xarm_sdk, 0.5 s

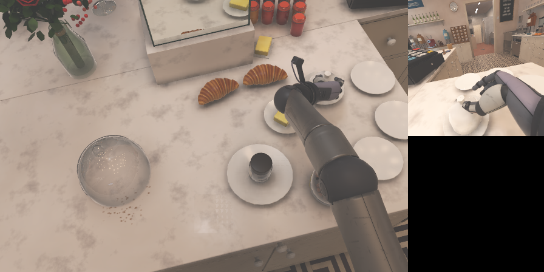R 403 -718 101, 24 -81 -53, -96 -28 1, 18, tips 13 18 105, 13 61 106, 6 37 62, -9 34 56. Camera 327 -72 847, 33 -37 -87, -84 -54 -9
arm.set_servo_cartesian([402.7, -718.1, 101.3, 179.4, -58.1, -73.0])
arm.set_gripper_position(194)
arm.move_thumb(12.5, 17.9, 104.7)
arm.move_index(12.8, 60.9, 105.5)
arm.move_middle(5.7, 36.8, 62.1)
arm.move_ring(-8.7, 34.1, 55.6)

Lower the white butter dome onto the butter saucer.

arm.set_servo_cartesian([411.2, -741.9, 81.8, 179.4, -58.1, -73.0])
arm.set_gripper_position(199)
arm.move_thumb(12.6, 17.3, 104.9)
arm.move_index(12.7, 61.0, 105.5)
arm.move_middle(5.7, 36.9, 62.1)
arm.move_ring(-8.7, 34.1, 55.7)
